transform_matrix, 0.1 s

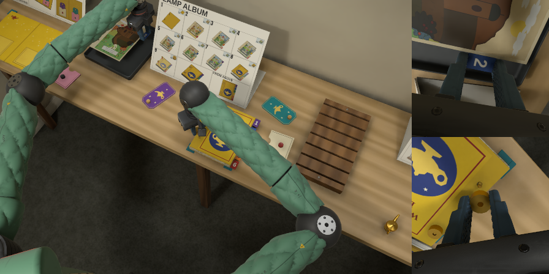R 732 2 80, 0 0 -100, -83 56 0, 22. L 1018 412 66, 0 -1 -100, 100 -5 0, 31. Base. Camera 229 -347 1193, 39 25 -89, 49 -87 -3
right matrix: -0.559 -0.829 0.002 0.732 -0.829 0.559 -0.003 0.002 0.002 -0.003 -1.000 0.080; gripper: 0.022
left matrix: 0.047 0.999 0.002 1.018 0.999 -0.047 -0.008 0.412 -0.008 0.003 -1.000 0.066; gripper: 0.031
base: 0.000 0.000 0.000

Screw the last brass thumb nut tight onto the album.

right matrix: -0.560 -0.829 0.001 0.730 -0.829 0.560 -0.004 0.001 0.003 -0.002 -1.000 0.052; gripper: 0.000
left matrix: 0.047 0.999 0.001 1.018 0.999 -0.047 -0.005 0.412 -0.005 0.001 -1.000 0.066; gripper: 0.000
base: 0.000 0.000 -0.001
